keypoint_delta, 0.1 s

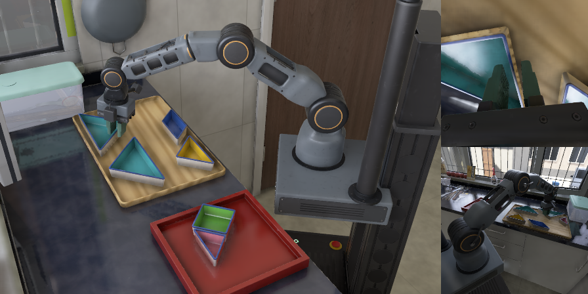R -301 786 1221, -10 99 4, 95 10 -29, 21. Base. Camera 827, 0 57 82, 100 -1 0

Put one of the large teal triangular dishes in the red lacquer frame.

R500505501500500500500500500 B500500500
